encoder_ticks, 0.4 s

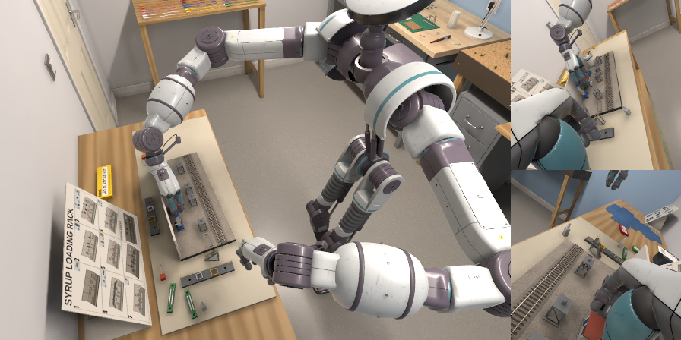R joints 98 29 -106 76 126 -52 -65, 731 -21 948, -2 -1 -100, -9 100 -1, 45, tips 21 26 153, 30 91 155, 5 91 155. L joints 39 79 -25 112 106 -66 -43, 542 400 1082, 0 0 -100, -42 91 0, 51, tips 22 -22 153, 30 -93 155, 6 -94 155. Torso joints 543. Base. Camera 686 809 1958, -21 -64 -74, -95 31 -1
3164,2382,844,2916,3479,1461,1308,45,21,26,153,30,91,155,5,91,155,2489,2948,1759,3323,3249,1298,1558,51,22,-22,153,30,-93,155,6,-94,155,543,0,0,2048

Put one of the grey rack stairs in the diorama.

3210,2394,846,2941,3497,1434,1336,45,21,25,153,30,91,155,5,91,155,2488,2947,1757,3322,3248,1297,1558,51,22,-22,153,30,-93,155,6,-94,155,543,0,0,2048
